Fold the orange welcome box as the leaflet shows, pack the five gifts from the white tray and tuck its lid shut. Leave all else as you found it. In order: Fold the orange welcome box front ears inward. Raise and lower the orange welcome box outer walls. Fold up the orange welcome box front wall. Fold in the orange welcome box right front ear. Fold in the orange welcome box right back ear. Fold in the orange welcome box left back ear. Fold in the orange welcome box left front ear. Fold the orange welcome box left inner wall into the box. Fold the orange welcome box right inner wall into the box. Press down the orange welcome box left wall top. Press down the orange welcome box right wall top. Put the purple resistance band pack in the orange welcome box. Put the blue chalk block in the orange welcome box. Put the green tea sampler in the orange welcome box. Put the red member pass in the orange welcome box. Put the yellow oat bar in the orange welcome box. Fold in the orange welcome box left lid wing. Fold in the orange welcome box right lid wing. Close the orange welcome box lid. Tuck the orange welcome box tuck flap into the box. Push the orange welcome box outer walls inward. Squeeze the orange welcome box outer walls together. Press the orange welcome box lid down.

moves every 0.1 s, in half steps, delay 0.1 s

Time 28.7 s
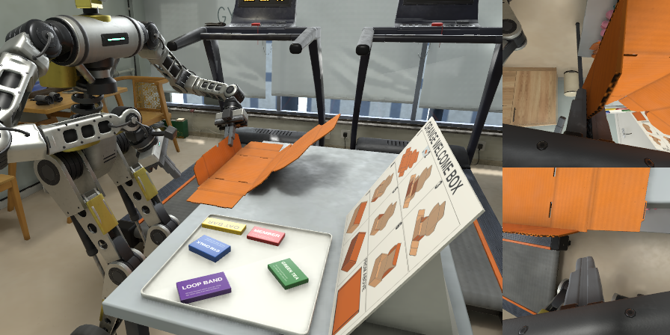C522 R449605486543583537502540408000e373559417 L480605552488568427594483469003e431563635

R504496512527512521500 L508498496507500522500
R504494512526512518500
R503496509517508511500
hold
R500500500
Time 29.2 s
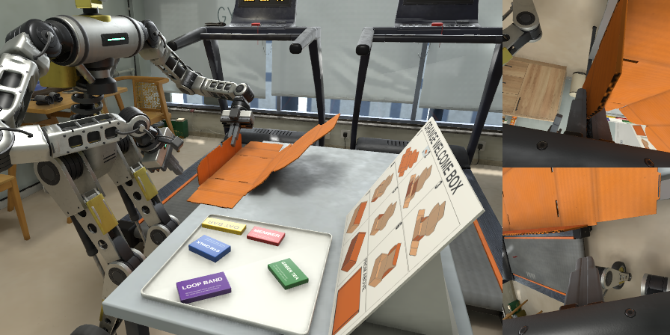C522 R450604489534580550486557419000e374560417 L482605551480569430595496469003e435564633

R498500499500500500500
R500500500
R505502503
R524514519
R545526533e549532531
R562526530501500503500
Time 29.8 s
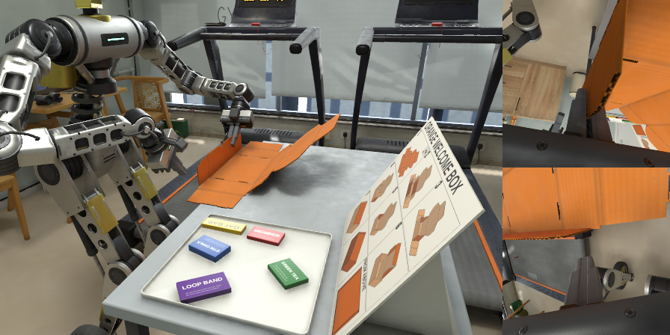C522 R455606492534580550486557419000e380564421 L482605551480569430595496469003e435564633

R570518519499500504500
R573508511497500508500
R573500511497500512500
R570498526497500512500
R558498542497502512500
